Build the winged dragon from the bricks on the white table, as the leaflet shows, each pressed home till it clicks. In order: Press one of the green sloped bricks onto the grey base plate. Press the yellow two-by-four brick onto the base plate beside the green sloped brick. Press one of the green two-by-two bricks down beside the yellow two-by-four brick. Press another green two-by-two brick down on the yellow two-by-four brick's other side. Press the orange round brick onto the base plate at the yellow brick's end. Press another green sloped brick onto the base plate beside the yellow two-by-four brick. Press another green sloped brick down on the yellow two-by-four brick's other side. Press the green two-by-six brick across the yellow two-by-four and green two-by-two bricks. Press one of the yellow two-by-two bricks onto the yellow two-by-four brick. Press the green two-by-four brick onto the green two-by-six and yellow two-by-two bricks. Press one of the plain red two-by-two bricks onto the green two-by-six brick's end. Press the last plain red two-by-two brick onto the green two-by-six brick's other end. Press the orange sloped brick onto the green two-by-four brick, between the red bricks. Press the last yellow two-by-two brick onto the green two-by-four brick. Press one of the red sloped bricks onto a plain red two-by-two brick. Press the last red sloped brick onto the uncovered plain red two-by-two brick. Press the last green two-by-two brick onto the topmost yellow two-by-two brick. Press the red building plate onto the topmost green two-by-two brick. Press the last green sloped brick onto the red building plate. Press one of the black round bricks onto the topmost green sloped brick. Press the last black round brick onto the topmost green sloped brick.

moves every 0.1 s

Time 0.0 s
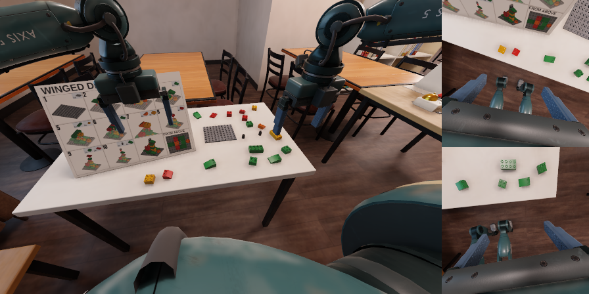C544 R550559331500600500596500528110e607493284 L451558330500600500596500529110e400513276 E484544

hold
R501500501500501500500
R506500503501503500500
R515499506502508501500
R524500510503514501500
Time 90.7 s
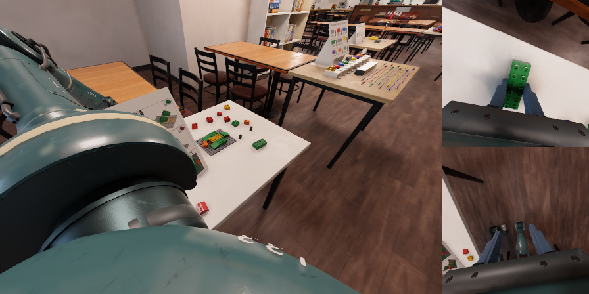C544 R603541267501600499567499426054e611505196 L392622375500600500566500575030e408516322 E550544

hold
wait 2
L500490500
L500477500
L500458500
L500445500
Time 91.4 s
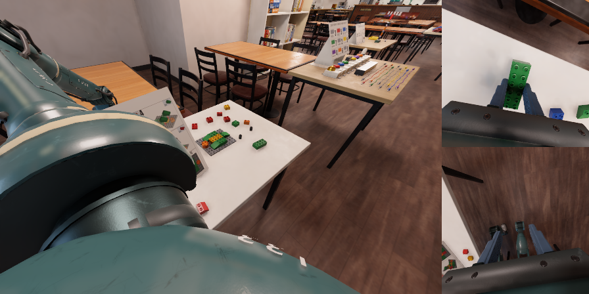C544 R603541267501600499567499426054e611505195 L392608376500600501566500575030e408510318 E550544

L500438500500501500500
L500437499
L500437500499501499500
L501437500499501499500e508476485
L504437501500502500500e511476488
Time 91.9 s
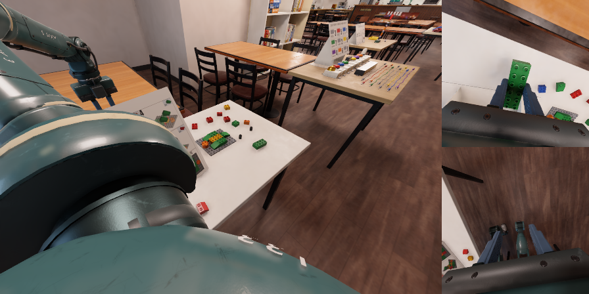C544 R603541267501600499567499426054e611505195 L393574375500600500567500574030e410495308 E550544

L509437502e512478489
L517440503e513480493
L526445504499501499500e511484495
L537452506499502499500e503494496
L545459508500502500500e498502499
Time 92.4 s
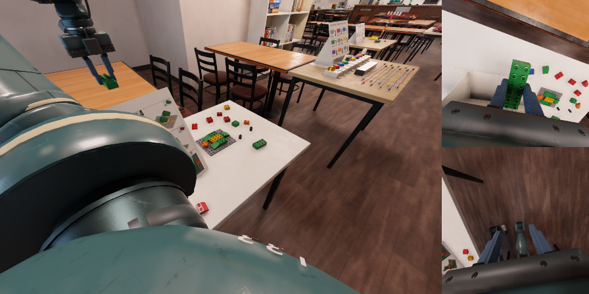C544 R603541267501600499567499426054e611505196 L407544378500600500570500572030e416486304 E550544

L552470509e499505505
L558479509500501500500e506500510
L561489510e512498515
L562495510500501499500e513500519
L563499511500502499500e517499521
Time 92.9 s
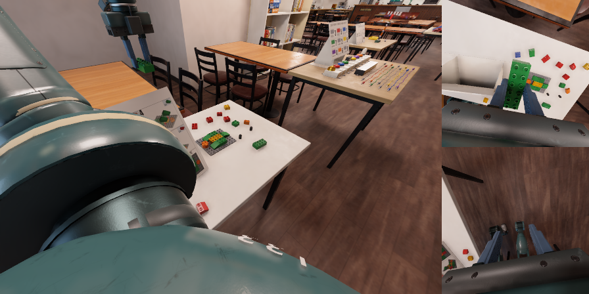C544 R603541267501600499567499426054e611505196 L439535383499600500571501570030e420486310 E550544

L563500511e523495521
L563503510500501499500e528494522
L563506510500502499500e527500524
L562513511e527505526
L559521511
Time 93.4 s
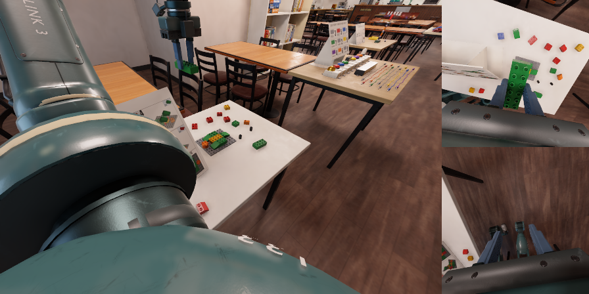C544 R603541267501600499567499426054e611505196 L469538388499600500573501568030e434485322 E550544

L554531510501501499500
L548540508501502499500
L537550507
L527557506500501499500
L517562504
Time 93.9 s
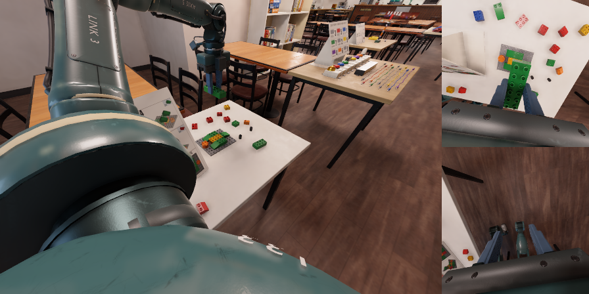C544 R603541267501600499567499426054e611505195 L494564392499600499575501567030e449490334 E550544

L510564502500501499500
L504564501501501499500e509520515
L500565501501501499500e510521515
L499565501
L499562501500501500500
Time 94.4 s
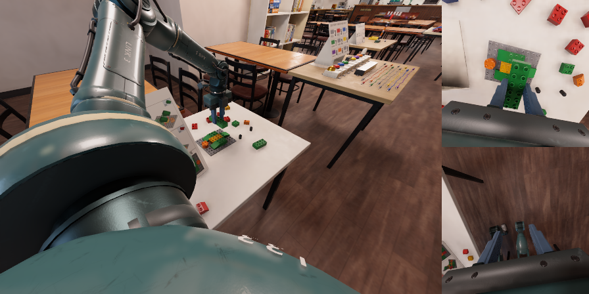C544 R603541267501600499567499426054e611505195 L496599393499600500576501565030e455502343 E550544

L499551501
L499537500501501499500
L499519500
hold
hold
hold
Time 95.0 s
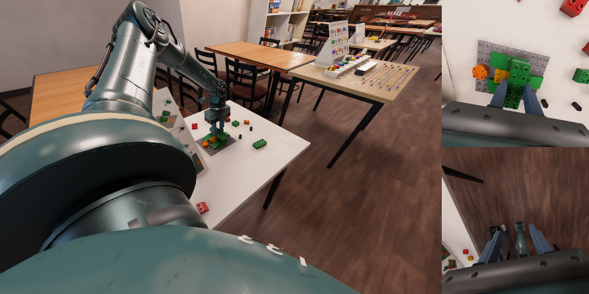C544 R603541267501600499567499426054e611505196 L495612393500600500576500564030e458510347 E550544

L500503501
L501506502
L501506501
L501505500
L500504500
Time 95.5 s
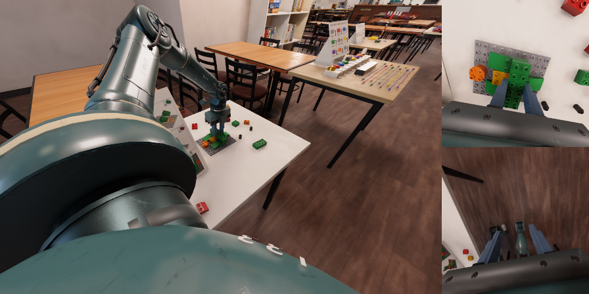C544 R603541267501600499567499426054e611505195 L496614393500600500576500564030e459512348 E550544

L500504500
L500507500
L500513500
L500517500
L499521500
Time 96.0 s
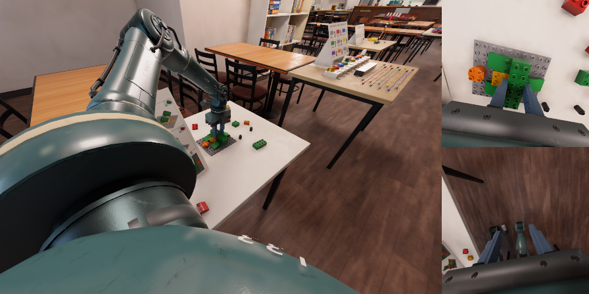C543 R603541268501600499567499426054e611505196 L496616394500600501577500564030e460513349 E550544

L499520500
hold
hold
L500504502
hold
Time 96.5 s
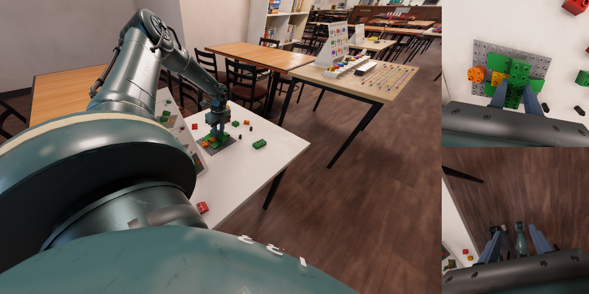C543 R603541267501600499567499426054e611505196 L496615394500600501576500564030e460513349 E550544

L501504502
hold
hold
R500501501 L500503499
L499502499
L499501499
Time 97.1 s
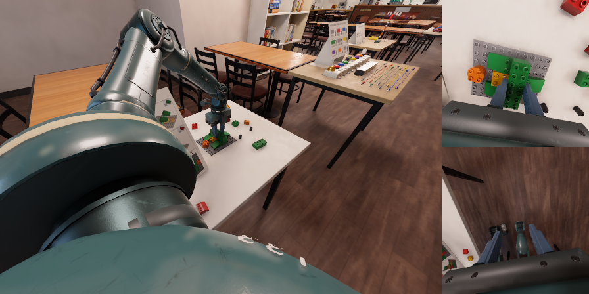C544 R603541267501600499567499426054e611505196 L496615394500600501576500564030e460513348 E550544

hold
hold
L500501500499500500510
L500501500499500500503
L500500500500500500505
L500498499
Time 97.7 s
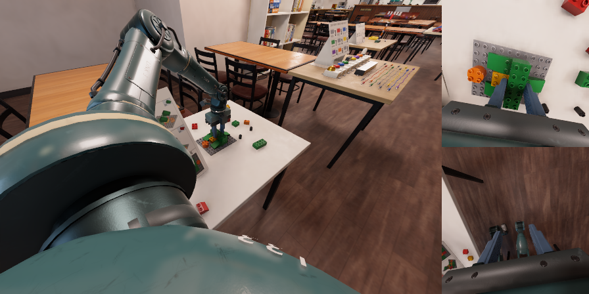C544 R603541267501600499567499426054e611505195 L496616394500600500577500564035e460513348 E550544

L500493499
L500485500
L500475491500502500500
L500465476500507500500
L501460463500511500500
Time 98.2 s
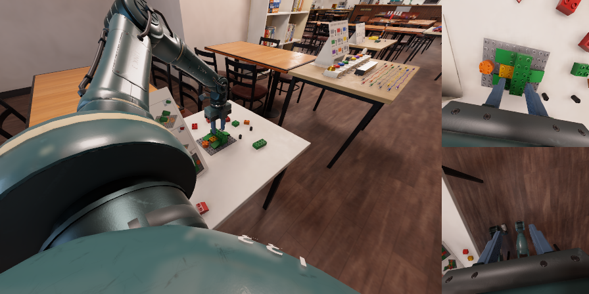C544 R603541267501600499567499426054e611505195 L496607391500600500578500562040e455505344 E550544

L500460454500514500500
L500461450499516501500e478465473
L501461449499518501500e481468472
L502461449499518501500e480473471
L502462449499518500500e473485474
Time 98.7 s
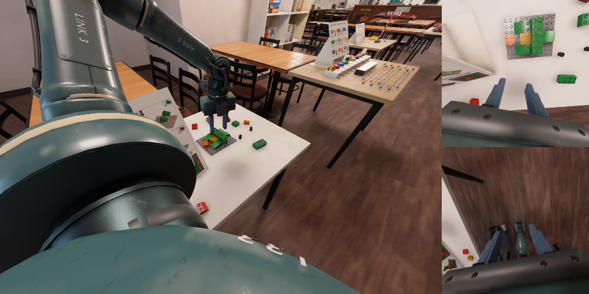C544 R603541267501600499567499426054e611505196 L497584363500600501594500535040e443488330 E550544

L502462449499517500500e472491476
L503462449499515500500e473496480
L502468456499512501500e478501487
L501479468499509501500e486502492
L501490482
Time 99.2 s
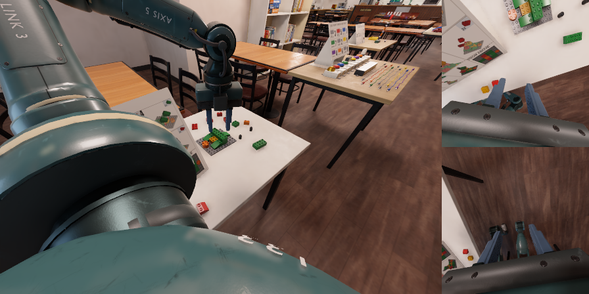C544 R603541267501600499567499426054e611505196 L498566339500600500599500511040e430486320 E550544

L501496492499502500500
hold
L500500500500500500500
hold
hold
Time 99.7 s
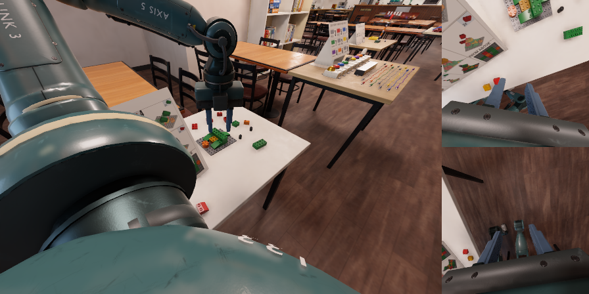C544 R603541267501600499567499426054e611505195 L498565337500600500600500509040e429486320 E550544

B502499503
B507496509
B515492519
B524488529
B532484539
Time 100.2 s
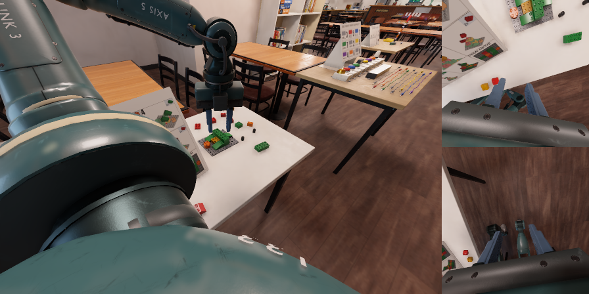C544 R603541267501600499567499426054e609505193 L498565337500600500600500509040e429486320 E550544

B540481548
B546479556
B551477562
B556474567
B559473571
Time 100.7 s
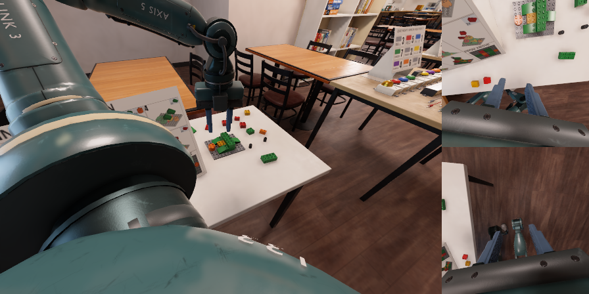C544 R603541267501600499567499426054e611505196 L498565337500600500600500509040e429486320 E550544

B562472574
B563472576
B563472576
B562473575
B560474572
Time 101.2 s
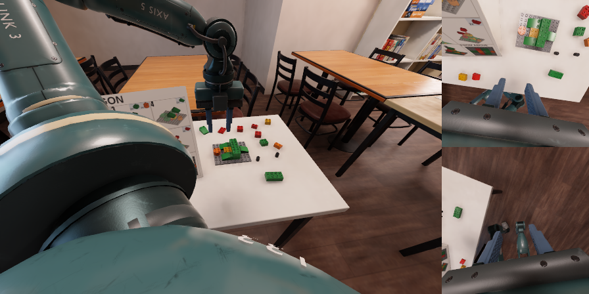C544 R603541267501600499567499426054e606505192 L498565337500600500600500509040e428486321 E550544

B556475568
B551476562
B545479556
B539481548
B532484540
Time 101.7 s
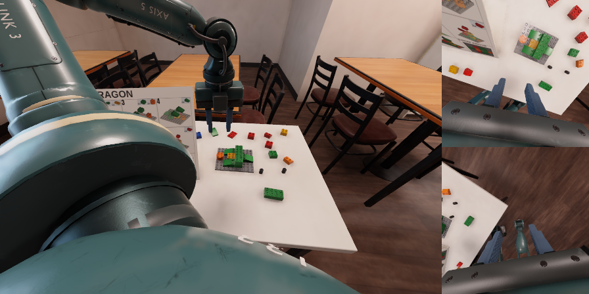C544 R603541267501600499567499426054e611505195 L498565337500600500600500509040e429486320 E550544

B525488530
B517492520
B508496510
B502498505
B499499507
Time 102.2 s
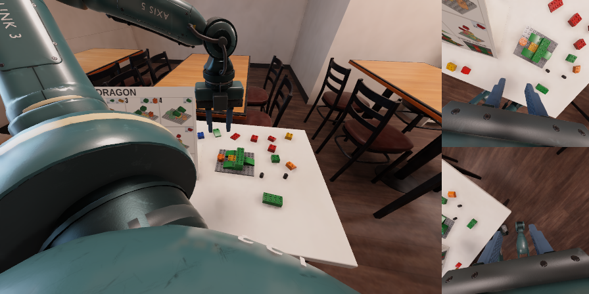C544 R603541267501600499567499426054e611505195 L498565337500600500600500509040e429486320 E550544

B499498514
B499496521
B500495528
B500494535
B499493541
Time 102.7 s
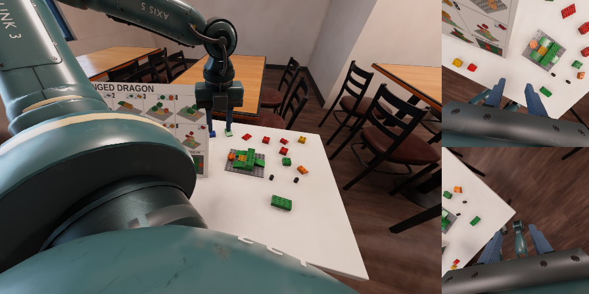C544 R603541267501600499567499426054e610505194 L498565337500600500600500509040e430486321 E550544

B499491547
B499490553
B499490558
B498490563
B498489567
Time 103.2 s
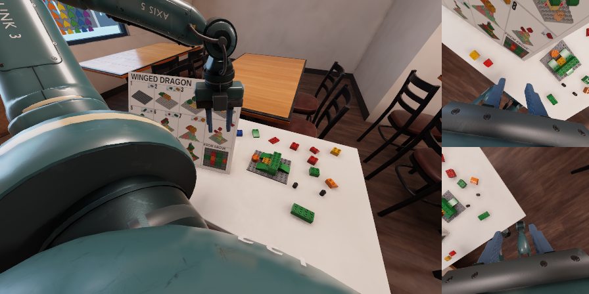C544 R603541267501600499567499426054e610505193 L498565337500600500600500509040e431486322 E550544

B498487571
B498487575
B499486578
B499486580
B498486582
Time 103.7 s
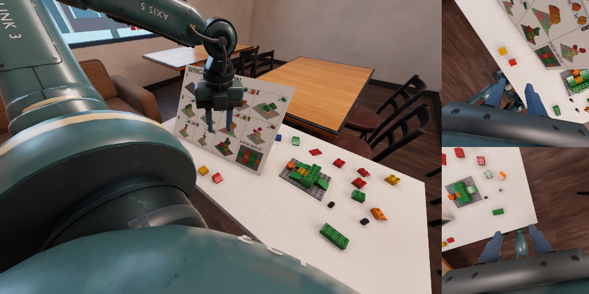C544 R603541267501600499567499426054e609505192 L498565337500600500600500509040e432486322 E550544

B498486584
B498485584
L500500500 B498485584
B498486583
B499486582
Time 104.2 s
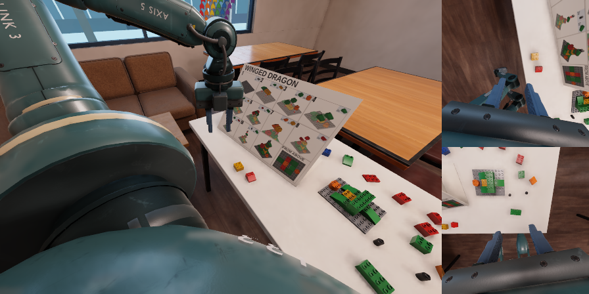C544 R603541267501600499567499426054e610505193 L498565337500600500600500509040e432486322 E550544

B499486581
B498486579
B498487576
B498488572
B499488568
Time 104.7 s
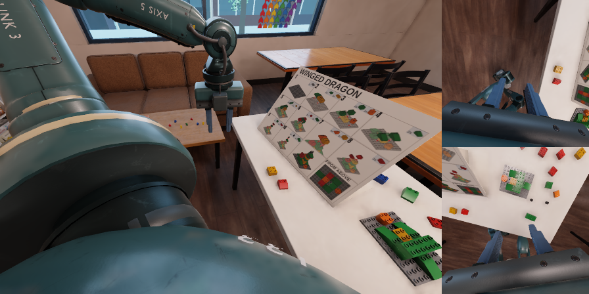C544 R603541267501600499567499426054e610505193 L498565337500600500600500509040e431486322 E550544

B499489564
B499490559
B498491553
B498492548
B499493542
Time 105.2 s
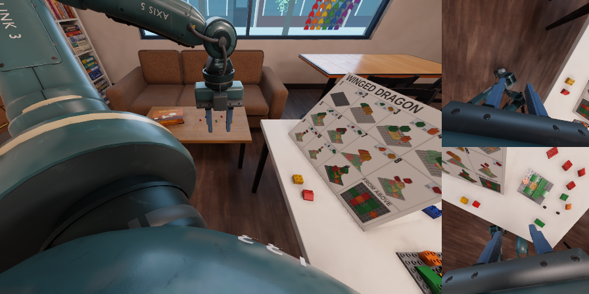C544 R603541267501600499567499426054e610505194 L498565337500600500600500509040e430486321 E550544

B499493536
B499495529
B499496523
B500497516
B500498509
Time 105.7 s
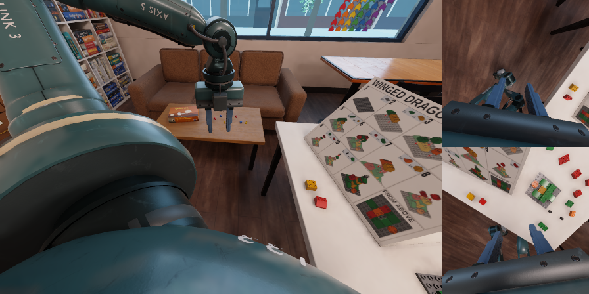C544 R603541267501600499567499426054e611505195 L498565337500600500600500509040e429486320 E550544

hold
hold
hold
hold
E495500
E477500
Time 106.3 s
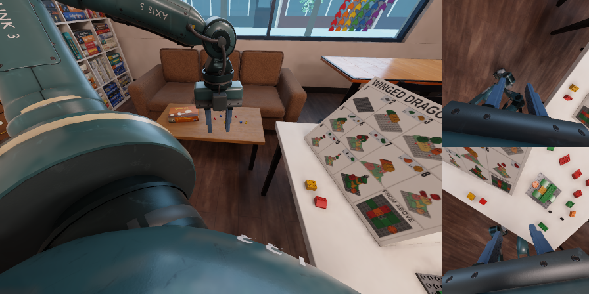C544 R602541268501600499568499427054e611505197 L497565337500600500599500510040e428486319 E549544

E449500
E416500
E387500
E364500
E349500
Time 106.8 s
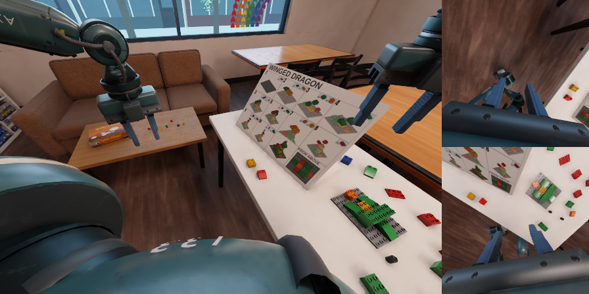C544 R575541309501600499593499463054e614505248 L450565325500600500585500552040e396486279 E524544

E344500
E349500
E365500
E389500
E420500
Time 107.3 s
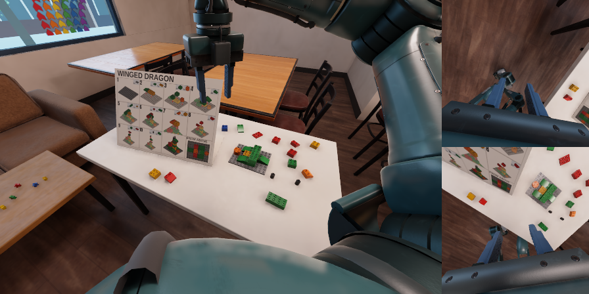C544 R491541338501600500590499543054e562505325 L394565257500600500520500598040e391486187 E477544

E454500
hold
hold
hold
hold
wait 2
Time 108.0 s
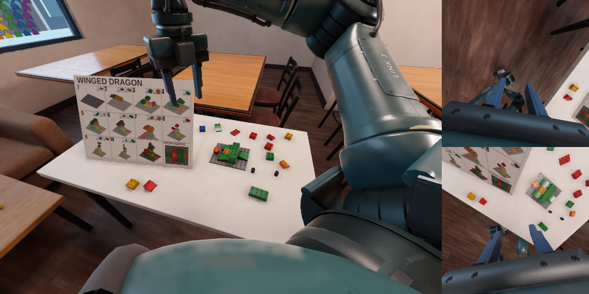C544 R479541337501600501585499553054e551505332 L391565245500600500509500600040e397486175 E470544

R514509508500508500500
R530518517500516500500
R542525524500524500500
R547528527500530500500
R550531529500534500500e545518493
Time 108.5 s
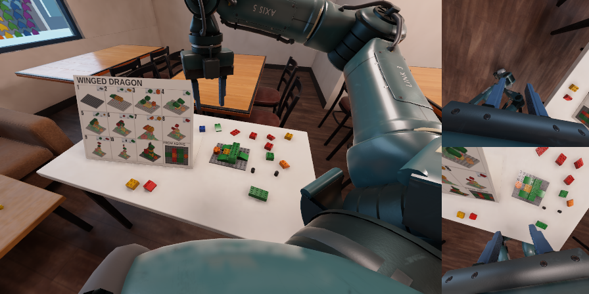C544 R492549344501600501596499528054e566512332 L391565245500600500509500600040e396486175 E470544

R550531529500536500500e543518490
R550530528500537500500e540519488
R550530529500538500500e534519488
R550530529500540500500e532518486
R550530529501541500500e528517486
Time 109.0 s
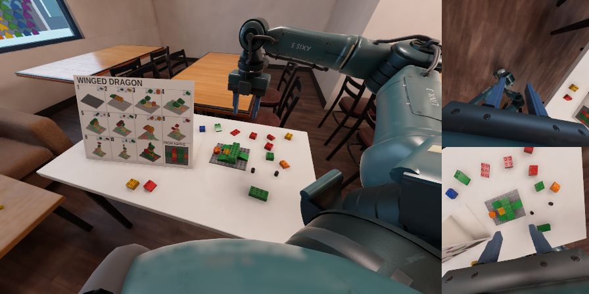C544 R522568362500600500588499452054e587522325 L391565245500600500509500600040e397486175 E470544

R550530529501541500500e523515487
R550530529500541500500
R550530529500541500500
R550530529500541499500
R550531528500539499500
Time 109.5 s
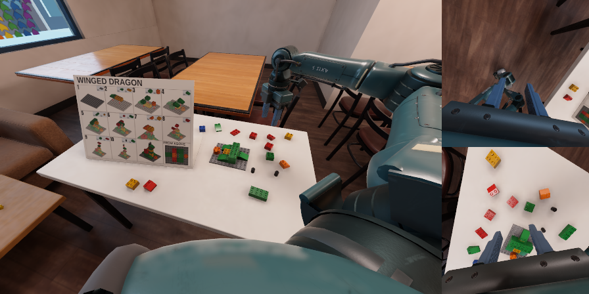C544 R550584377501600499528499404054e597530319 L391565245500600500509500600040e397486175 E470544

R549531528501538500500
R548532529501537500500
R548533529501536500500
R546536527500533500500
R542537525500530500500e481509514
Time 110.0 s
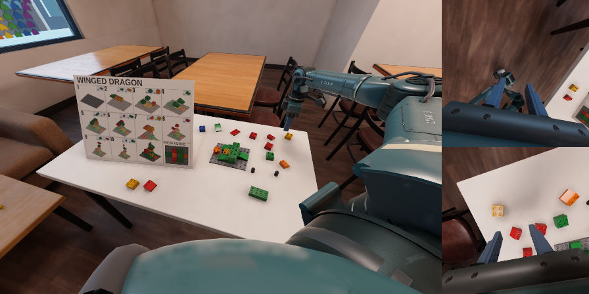C544 R576603392500600499461499408054e595535321 L391565245500600500509500600040e397486175 E470544

R530533519501522499500
R517526512501514499500
R506515505501507500500
hold
hold
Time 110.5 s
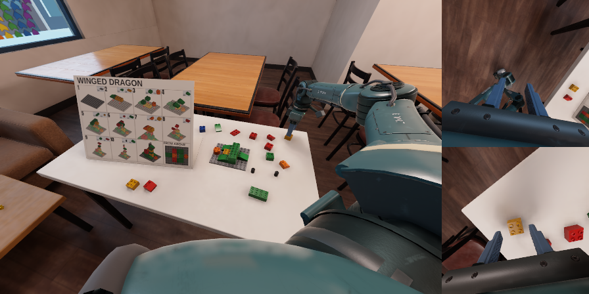C544 R586614398500600499439500421054e589539326 L391566245500600500509500600040e396486175 E470544

hold
R500500501
hold
R499507500
R499518500
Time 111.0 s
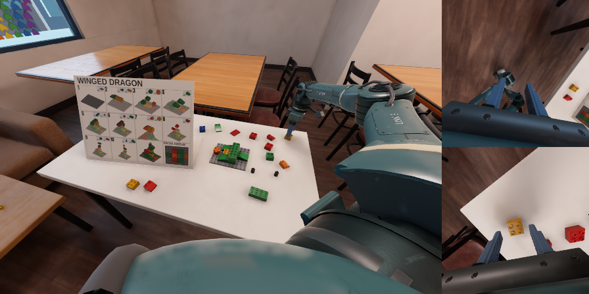C544 R585616398500600500440500420054e589540326 L391566245500600500509500600040e396486175 E470544

R500522500
R500516500
R500507500
hold
hold
